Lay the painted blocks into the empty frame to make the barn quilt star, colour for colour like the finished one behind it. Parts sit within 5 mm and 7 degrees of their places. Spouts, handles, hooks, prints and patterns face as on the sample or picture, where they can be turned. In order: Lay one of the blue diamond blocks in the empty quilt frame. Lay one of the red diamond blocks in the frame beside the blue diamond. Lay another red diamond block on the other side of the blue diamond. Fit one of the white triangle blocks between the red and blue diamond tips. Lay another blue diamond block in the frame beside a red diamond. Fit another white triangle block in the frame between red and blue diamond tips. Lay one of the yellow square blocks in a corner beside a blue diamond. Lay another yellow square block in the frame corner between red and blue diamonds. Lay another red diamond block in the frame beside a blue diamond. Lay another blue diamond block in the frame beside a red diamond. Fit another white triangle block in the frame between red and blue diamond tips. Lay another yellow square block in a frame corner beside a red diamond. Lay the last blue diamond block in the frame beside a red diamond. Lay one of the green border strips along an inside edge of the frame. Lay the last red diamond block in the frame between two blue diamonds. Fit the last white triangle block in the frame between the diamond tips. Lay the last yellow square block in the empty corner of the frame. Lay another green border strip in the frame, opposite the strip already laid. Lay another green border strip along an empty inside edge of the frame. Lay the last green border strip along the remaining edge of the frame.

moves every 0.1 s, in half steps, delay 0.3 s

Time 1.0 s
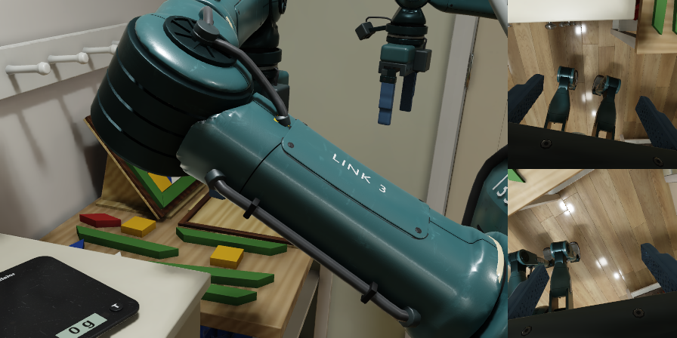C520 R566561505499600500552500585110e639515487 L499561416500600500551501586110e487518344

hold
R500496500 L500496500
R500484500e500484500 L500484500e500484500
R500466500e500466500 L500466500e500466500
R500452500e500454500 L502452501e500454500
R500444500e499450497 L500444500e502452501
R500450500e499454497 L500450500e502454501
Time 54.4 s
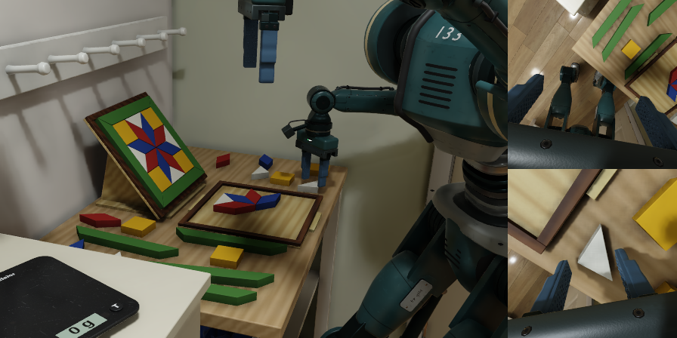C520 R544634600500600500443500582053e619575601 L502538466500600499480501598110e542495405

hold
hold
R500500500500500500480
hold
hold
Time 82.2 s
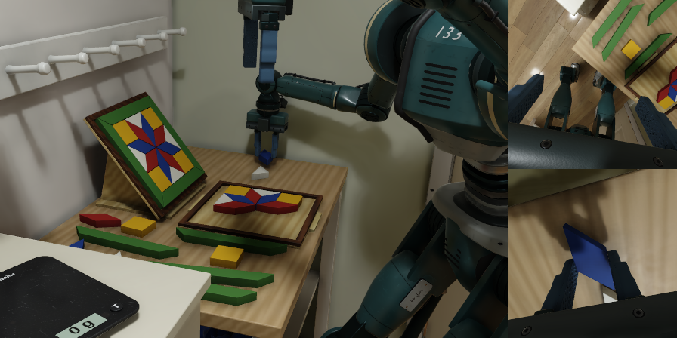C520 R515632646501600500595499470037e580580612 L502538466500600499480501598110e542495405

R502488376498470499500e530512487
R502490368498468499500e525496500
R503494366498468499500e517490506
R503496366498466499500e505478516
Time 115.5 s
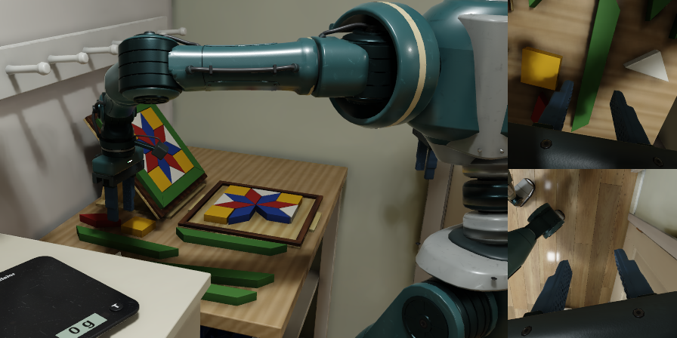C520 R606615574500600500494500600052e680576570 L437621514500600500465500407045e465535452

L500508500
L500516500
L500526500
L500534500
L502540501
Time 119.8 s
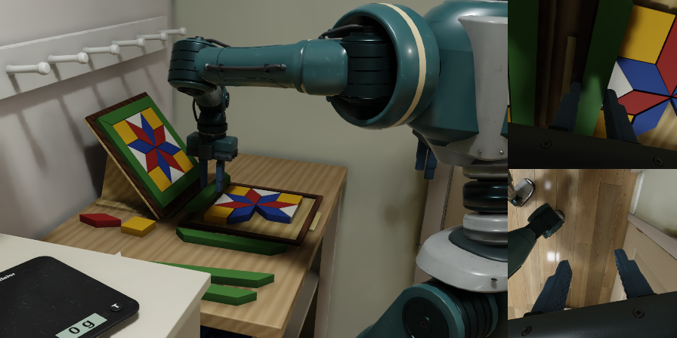C520 R606615574500600500494500600052e679577570 L478627568499600500596501470028e476542500

hold
L500504500
L500508500498500499500
L500510500
L500510500e503500503
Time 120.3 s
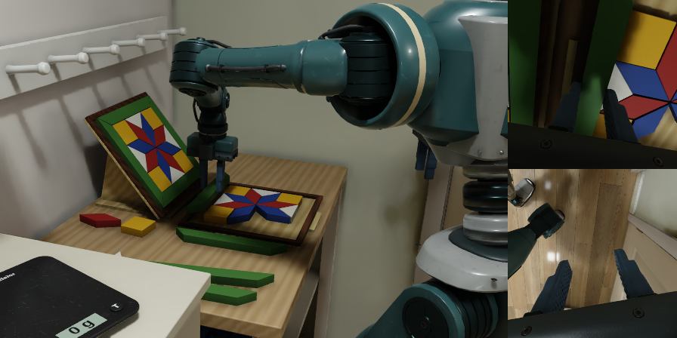C520 R606615574500600500494500600052e679577570 L478627569499600500596501472028e476542500

L503510499e503498505
L503508499
L502508501
L502508501
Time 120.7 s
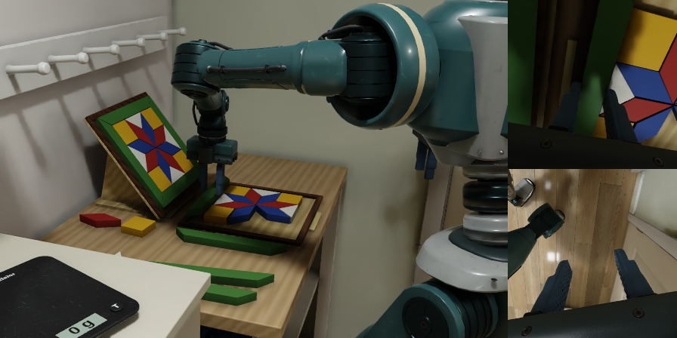C520 R606615574500600500494500600052e679577570 L478630569499600499596500472028e477543501

L502506501
L500506500
hold
hold
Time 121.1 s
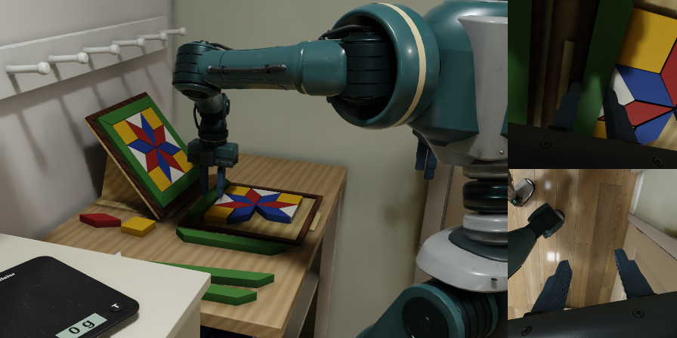C520 R606615574500600500494500600052e680577570 L479631569499600499596500472028e478544502

hold
L501500498500500500510
hold
hold
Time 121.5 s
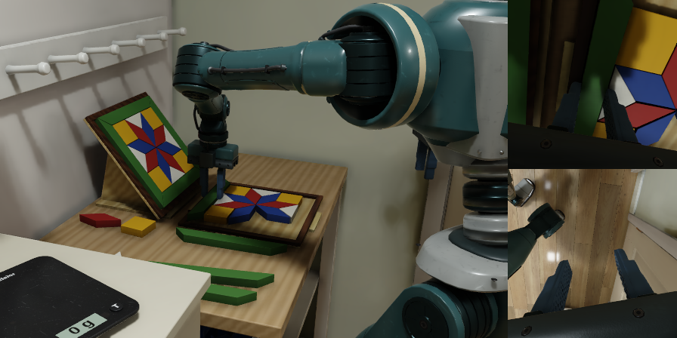C520 R606615574500600500494500600052e680577570 L479632569499600499596500472028e478544502

hold
L500498500
L500492500
L500486500
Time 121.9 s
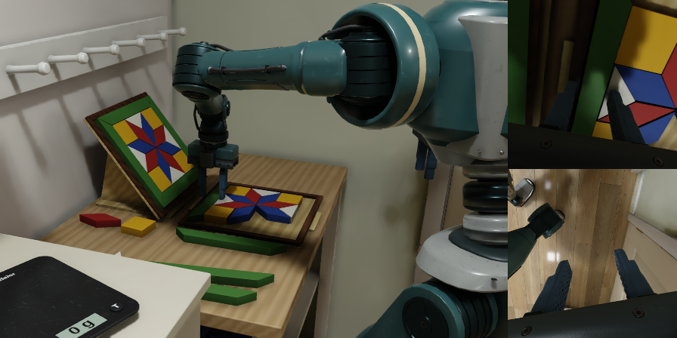C520 R606615574500600500494500600052e680577570 L479632569499600499596500472038e478544502

L500480500
L500480500
L499482502
L500488500
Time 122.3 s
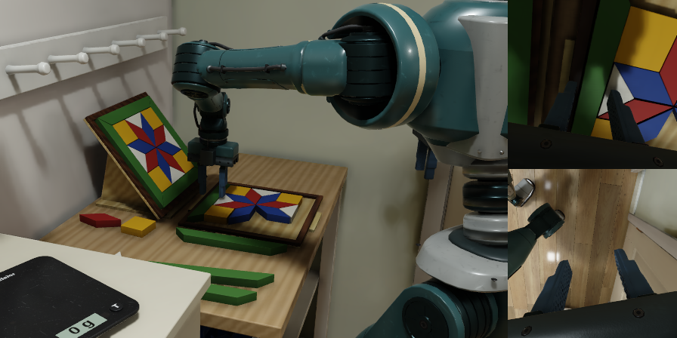C520 R606615574500600500494500600052e680577570 L479630568499600499596500472038e477543502

hold
hold
hold
L499498491500500500475
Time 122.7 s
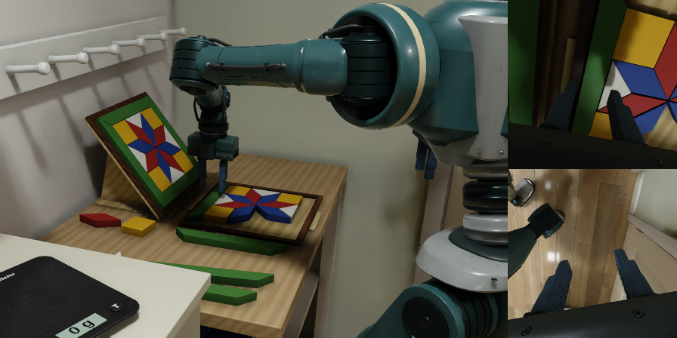C520 R606615574500600500494500600052e680577570 L479627569499600499596500472038e476542501

L498498474
L495494441
L491492408e458476418
L481490382e455470396
L473490373500500500500
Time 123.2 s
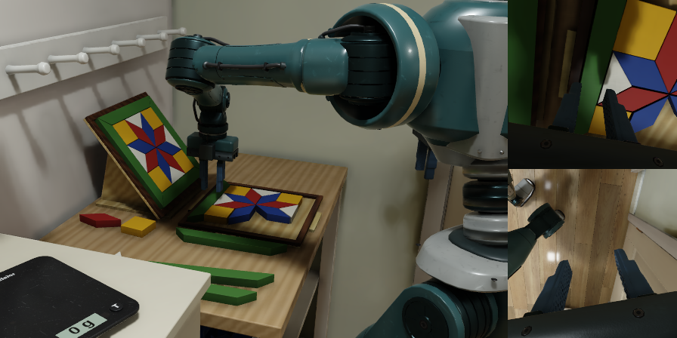C520 R606615574500600500494500600052e680577570 L479626565499600499596500472023e475541499

L456490375502498501500
L435494385504496499500
L409496414509492497500
L390498446515488494500
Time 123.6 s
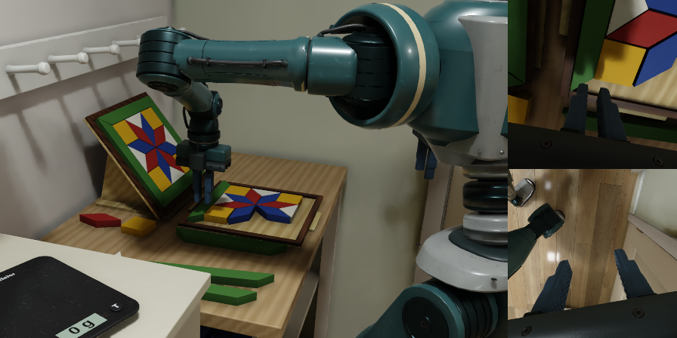C520 R606615574500600500494500600052e680577570 L475624540499600500596500472013e466536478

L375500488521484494500e501504465
L373504520523482495500e499506508
L373506550524482498500
L382508563524482498500
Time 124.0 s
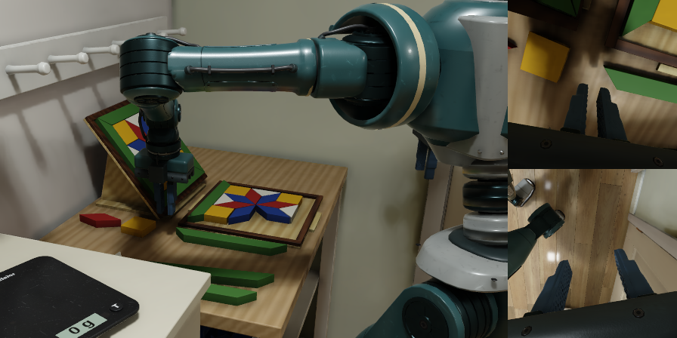C520 R606615574500600500494500600052e680577570 L455624524502600509598500479013e465535455

L400510565522482499500
L419516557519486500500
L451518540513490500500
L475518523506494500500
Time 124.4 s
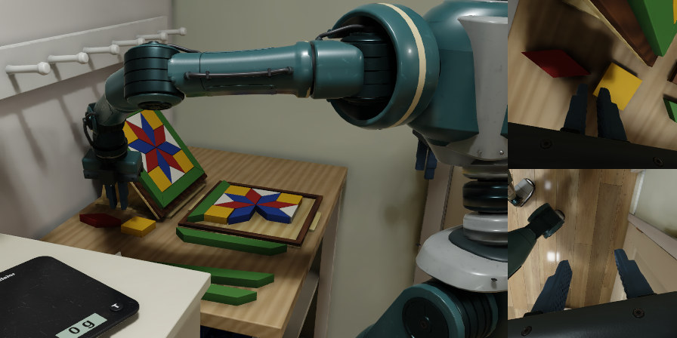C520 R606615574500600500494500600052e680577570 L429625534502596526600500492013e465539461

L492514512
L498510506
hold
L502502501
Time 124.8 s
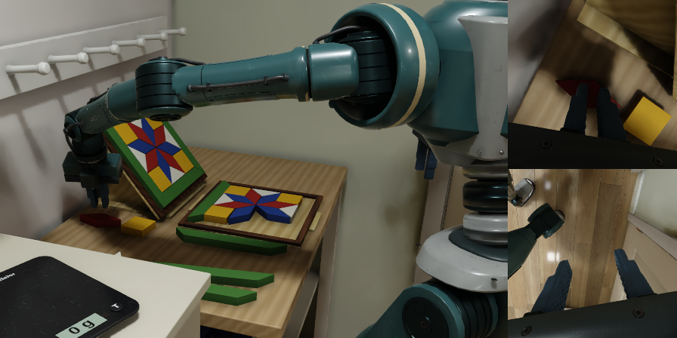C520 R606615574500600500494500600052e680577570 L419628541500594534600500498013e466546472

hold
hold
L500510500
L499516502
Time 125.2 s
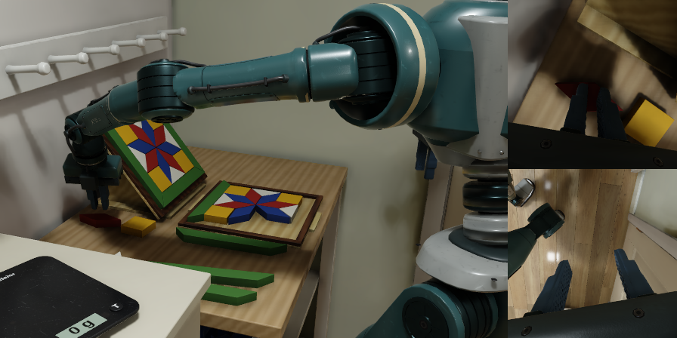C520 R606615574500600500494500600052e679577570 L419629542500594534600501498013e467548473

L499520502
L500516500
L500512500
L500506500
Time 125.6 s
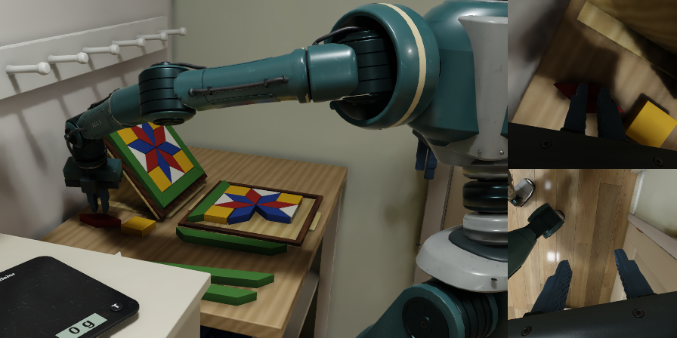C520 R606615574500600500494500600052e679577570 L419631542500594533600501498013e467549474

L499504496
L498504487
L496504469
L494504454
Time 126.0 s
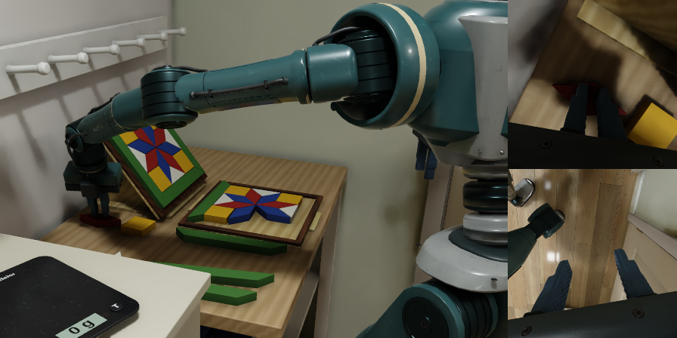C520 R606615574500600500494500600052e679577570 L419633542500594534600501498013e468550475

L494504449
L494504454e493488464
L496504467e494492479
L496504480e498496489
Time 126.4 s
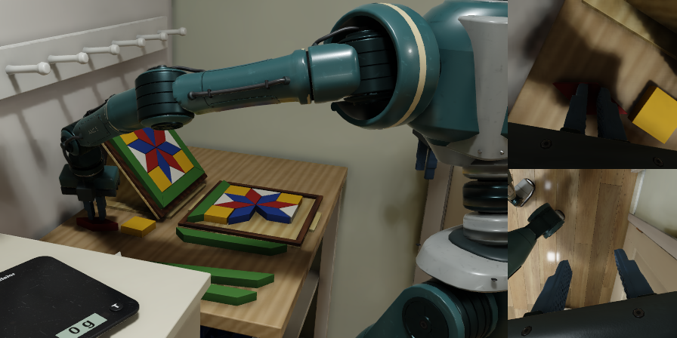C520 R606615574500600500494500600052e680577570 L419633535500594534600501498013e467549470

L499502491
L500498494
L501488498
L499476502
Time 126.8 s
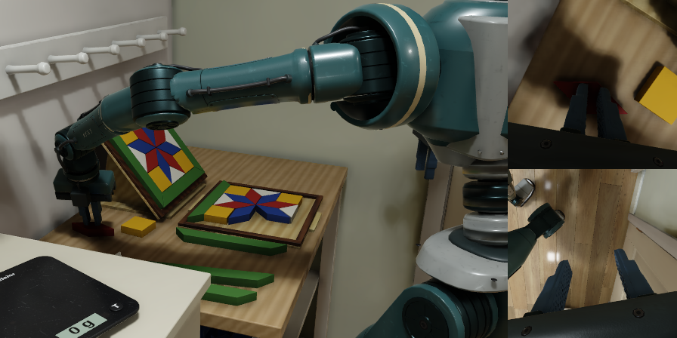C520 R606615574500600500494500600052e680577570 L418633530500594534600501498013e466548465

L499466502
L500466500
L500478500
hold
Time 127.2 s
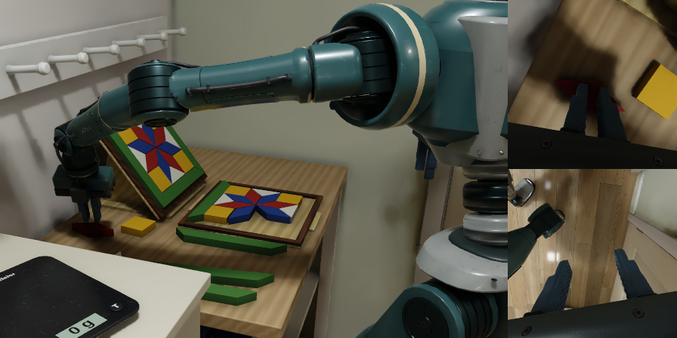C520 R606615574500600500494500600052e679577570 L418630529500594534600501498013e466546463

L500498500
hold
L500500500500500500540
L500502500500496500500
L500502500498490499500
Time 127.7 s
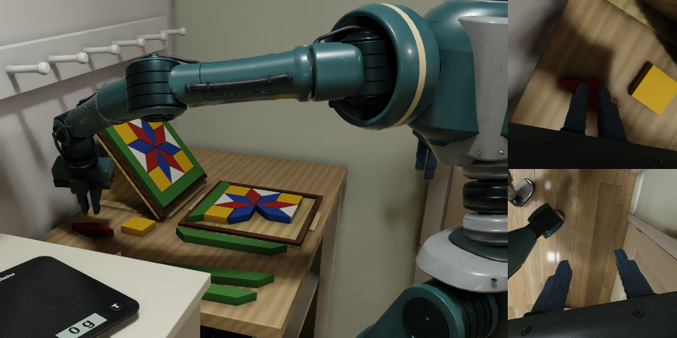C520 R606615574500600500494500600052e679577570 L418626529500594533600501498013e465544461

L498502499492476499500
L496502499485462499500
L496504499482452496500
L499506497480448496500e501486534
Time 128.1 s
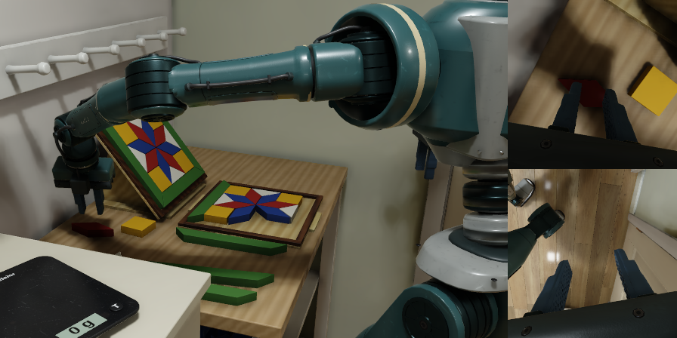C520 R606615574500600500494500600052e679577570 L418626529499594533600500501031e465544461

L499506496481444494500
L499506497482444492500
L499508496482444490500
L503508497485446489500
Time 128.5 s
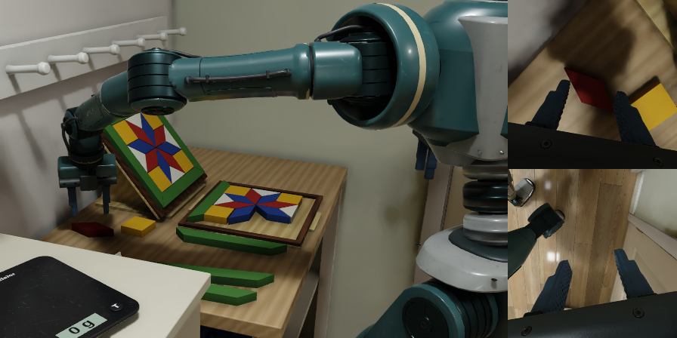C520 R606615574500600500494500600052e679577570 L418627529493598520595500533053e465541466

L503512497487452489500
L503518499491460490500
L503524499494474492500
L503528499497486495500
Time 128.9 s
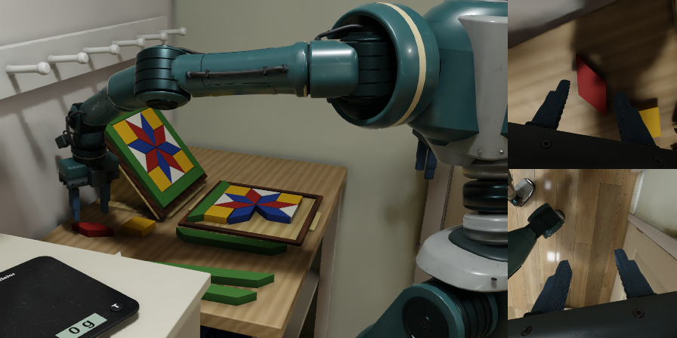C520 R606615574500600500494500600052e680577570 L418628528494600505574501567053e466542474

L503522499
L500516500
hold
hold
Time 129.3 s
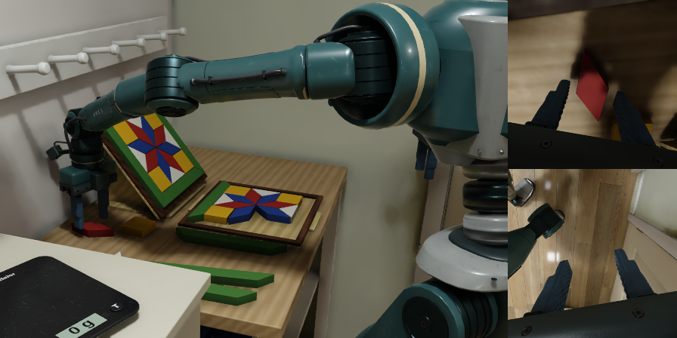C520 R606615574500600500494500600052e680577570 L418632528500600500558500581053e469547481

hold
L500500500
L500500500500500500481
hold
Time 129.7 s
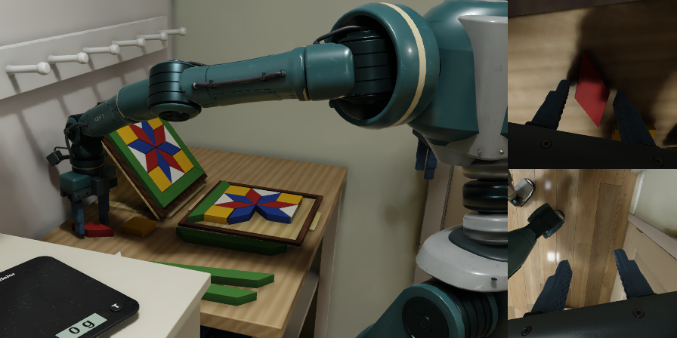C520 R606615574500600500494500600052e680577570 L418634528500600500558500581053e469549482

hold
hold
L500498500
L500486500
L500472500
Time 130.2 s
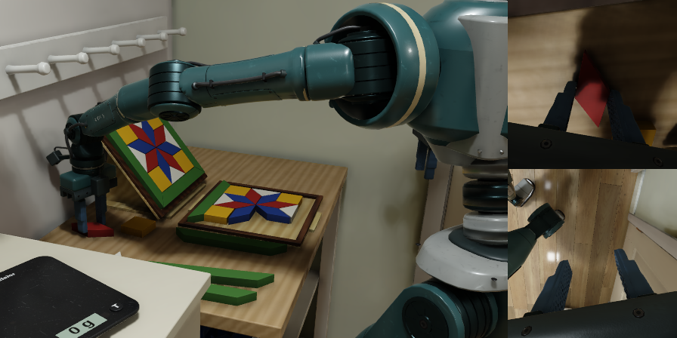C520 R606615574500600500494500600052e680577570 L418634528500600500558500581038e469549482

L508464496500504500500e487462477
L520464490500510500500
L548470478500520500500
L572478467500528500500
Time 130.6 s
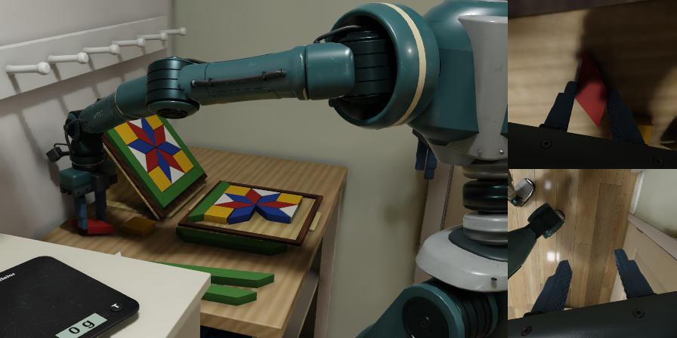C520 R606615574500600500494500600052e680577570 L418632528499600500558500581037e469547481

L597484463500536500500
L620488464498544499500
L635490474498550499500e498476436
L642492487501550498500e499484460
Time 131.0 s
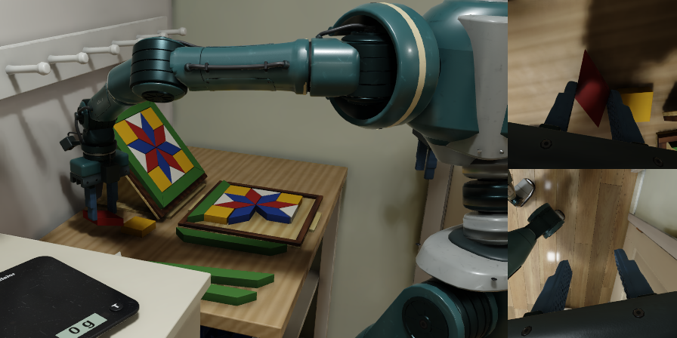C520 R606615574500600500494500600052e680577570 L427626523499600500568501573037e465537468

L642496504501550498500e499492489
L639500519499550497500e498504518
L636502540498550499500e498510550
L631504555498550499500
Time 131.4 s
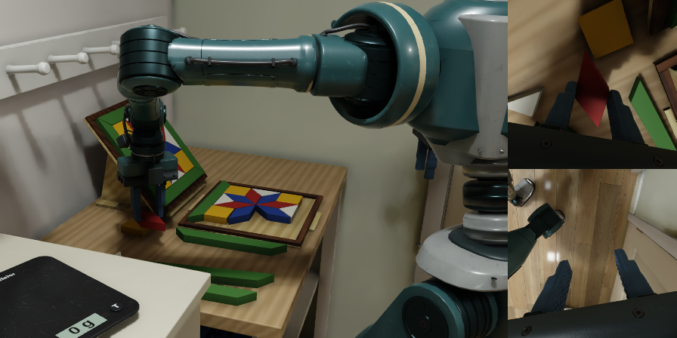C520 R606615574500600500494500600052e680576570 L454624518499600500588501547037e465532454

L624504569499550497500
L615506579501550498500
L599510582501546498500
L580514576501538498500e531508603
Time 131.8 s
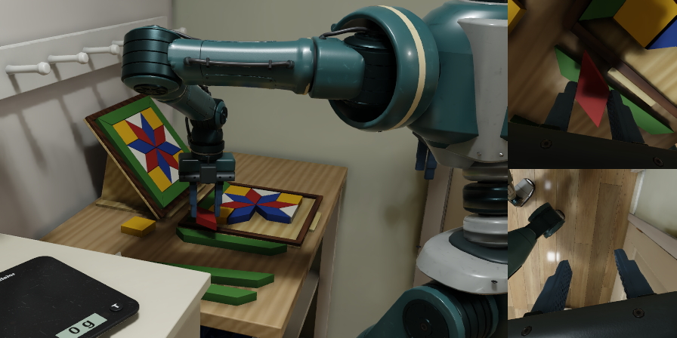C520 R606615574500600500494500600052e679578570 L482624526499600499599501512037e464534463

L555514556501528498500e528508575
L531508534502516501500
L512506515
L503504505500502500500
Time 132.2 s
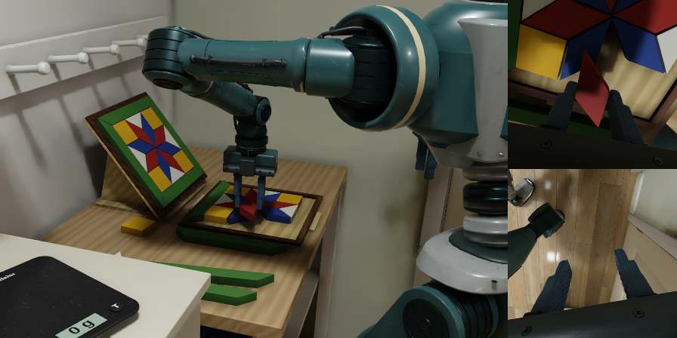C520 R606615574500600500494500600052e679577570 L503626542500600499598500479037e469536486

L499500502
hold
hold
L500502500
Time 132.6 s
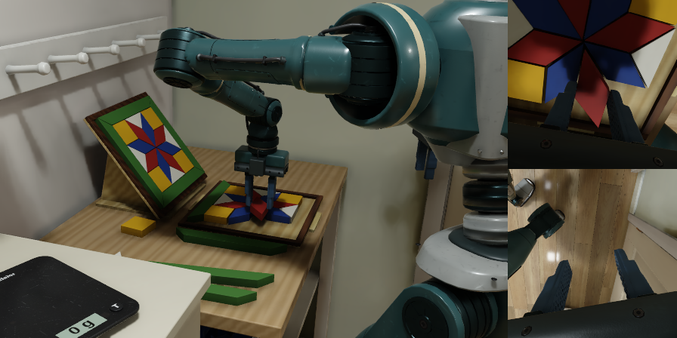C520 R606615574500600500494500600052e679577570 L507628547499600499596500472037e471537492

L500506500
L500508500
L500510500
L500510500
L500512500
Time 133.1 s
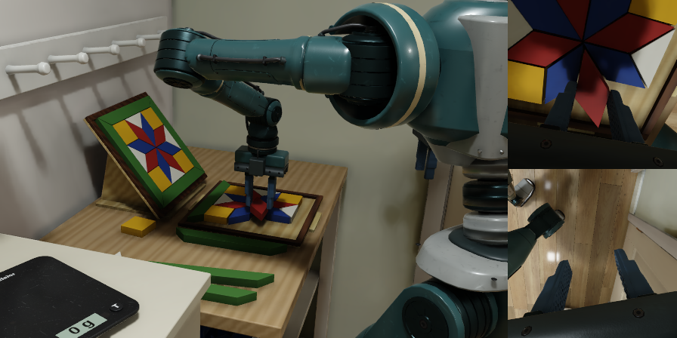C520 R606615574500600500494500600052e680577570 L507628547499600499596500472037e472537492

L499512502
L498510506
L498508506
L499506504
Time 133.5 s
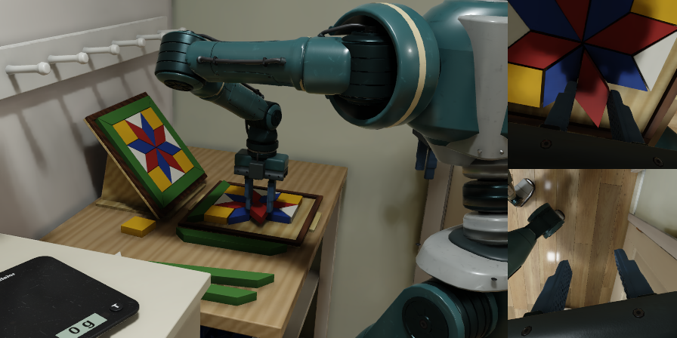C520 R606615574500600500494500600052e680577570 L507630547499600499596500472037e472539493

L499504502
hold
hold
L500500500500498500510
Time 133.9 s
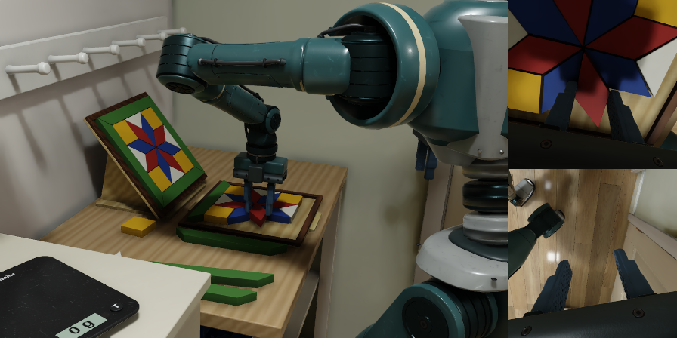C520 R606615574500600500494500600052e680577570 L506632548499600499596500472037e472540494

hold
hold
hold
hold
hold
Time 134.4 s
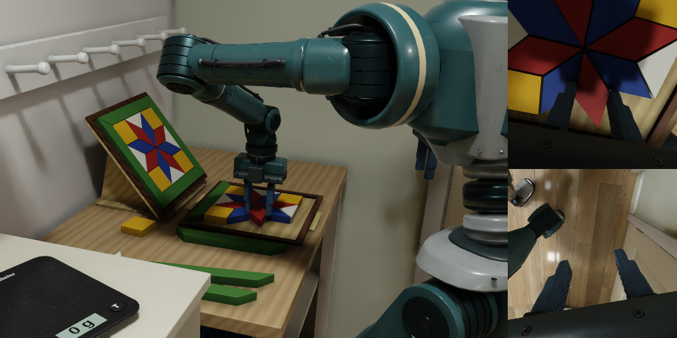C520 R606615574500600500494500600052e680577570 L506632548499600499596500473037e472540494

hold
hold
hold
L500496500
